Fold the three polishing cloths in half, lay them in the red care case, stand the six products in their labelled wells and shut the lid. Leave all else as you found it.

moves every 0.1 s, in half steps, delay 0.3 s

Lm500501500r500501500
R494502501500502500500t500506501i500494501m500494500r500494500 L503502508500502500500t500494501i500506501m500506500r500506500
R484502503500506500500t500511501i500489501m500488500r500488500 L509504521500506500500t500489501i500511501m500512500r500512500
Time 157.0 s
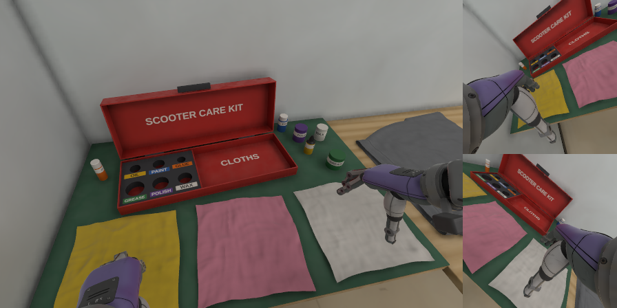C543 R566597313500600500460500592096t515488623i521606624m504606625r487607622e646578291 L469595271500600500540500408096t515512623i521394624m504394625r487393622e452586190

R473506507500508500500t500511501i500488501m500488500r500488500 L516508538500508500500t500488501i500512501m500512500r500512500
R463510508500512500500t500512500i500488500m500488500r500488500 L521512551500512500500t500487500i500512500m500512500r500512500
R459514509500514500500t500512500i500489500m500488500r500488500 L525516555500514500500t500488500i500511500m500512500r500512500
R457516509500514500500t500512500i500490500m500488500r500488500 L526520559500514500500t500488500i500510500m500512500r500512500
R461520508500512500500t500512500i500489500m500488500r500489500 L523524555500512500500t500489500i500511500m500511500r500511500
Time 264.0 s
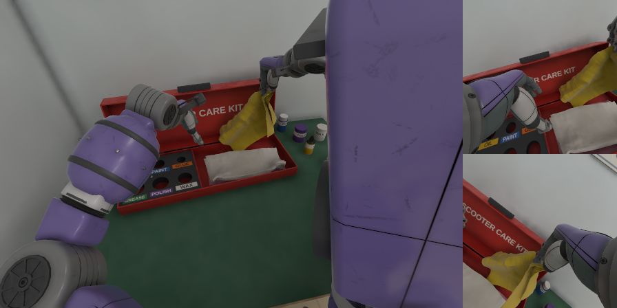C543 R523577399488596526461471588000t511551618i520540621m502559625r487547622e609568368 L476596375536591522532510406068t515495624i521412625m504412625r488412622e443582276

R495474495502500502500e486496502 L501500494502500486500
R497482496e490498502 L501502496500500490500
R498490498 L499502496501500494500
L500500498
hold
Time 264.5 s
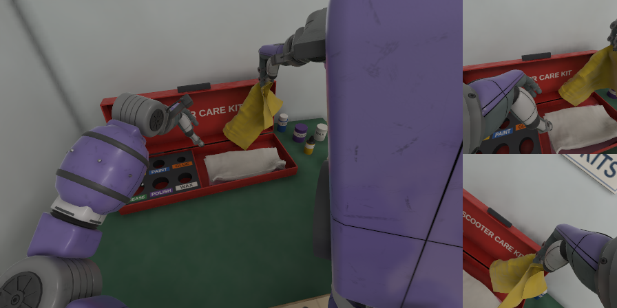C543 R522570398487595528462469587000t511551618i520540621m502559625r487547622e605566368 L477595373548585522533506406068t515495624i521412625m504412625r488412622e441586273

hold
hold
hold
hold
hold
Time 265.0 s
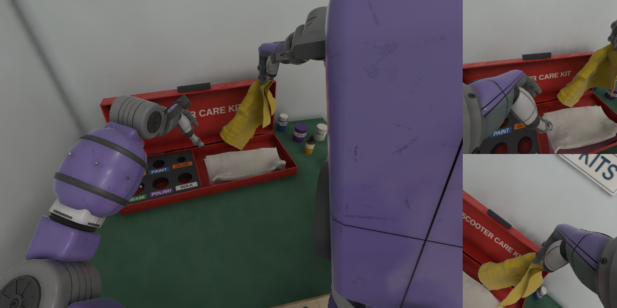C543 R522569398487595528462469587000t511551618i520540621m502559625r487547622e605566368 L477595373550584523533506406068t515495624i521412625m504412625r488412622e441587272

hold
hold
hold
hold
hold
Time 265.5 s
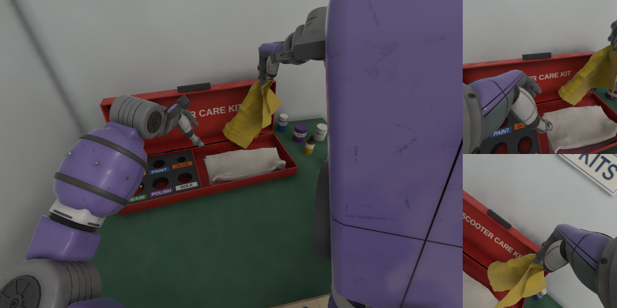C543 R522569398487595528462469587000t511551618i520540621m502559625r487547622e605566368 L477595373550584523533506406068t515495624i521412625m504412625r488412622e441586272

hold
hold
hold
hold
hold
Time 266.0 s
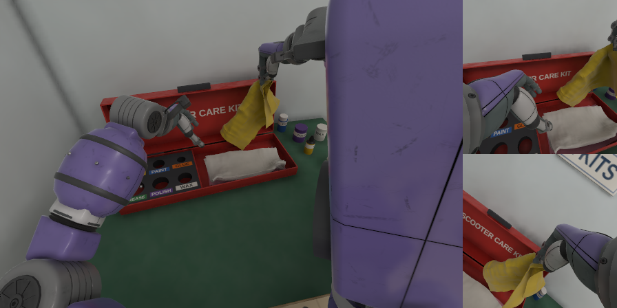C543 R522569398487595528462469587000t511551618i520540621m502559625r487547622e605566368 L477595373550584523533506406068t515495624i521412625m504412625r488412622e441586272

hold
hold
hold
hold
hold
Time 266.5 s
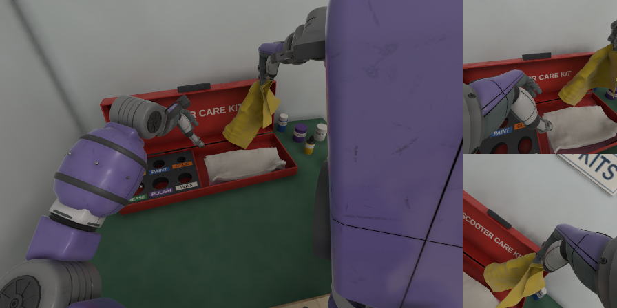C543 R522569398487595528462469587000t511551618i520540621m502559625r487547622e605566368 L477595373550584523533506406068t515495624i521412625m504412625r488412622e441586272

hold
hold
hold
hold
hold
